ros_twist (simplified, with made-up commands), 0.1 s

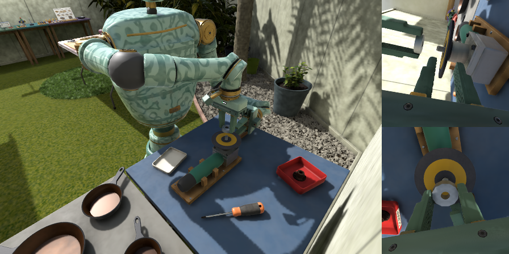R 440 39 170, 0 0 -100, -99 -11 0, 35. L 426 111 111, 19 -98 0, -1 0 -100, 26. Base. Camera 832 -388 585, -67 46 -58, 60 80 -5

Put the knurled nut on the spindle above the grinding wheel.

right_twist: {linear: {x: -0.001, y: 0.001, z: -0.049}, angular: {x: 0.00, y: 0.00, z: 0.00}}
right_gripper: {position: 0.000}
left_twist: {linear: {x: -0.030, y: 0.156, z: 0.048}, angular: {x: 0.00, y: 0.00, z: 0.00}}
left_gripper: {position: 0.026}
cmd_vel: {linear: {x: 0.000, y: 0.000}, angular: {z: 0.00}}
